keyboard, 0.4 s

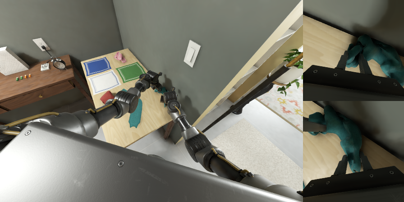R 126 694 472, 5 90 42, 98 4 -20, 37. L 60 693 610, 26 94 22, 64 0 -77, 32. Base. Head 15 55. Camera 1490, 0 82 57, 100 0 0

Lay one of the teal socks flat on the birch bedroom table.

R> d1 s1 x10 L> r1 w1 x13
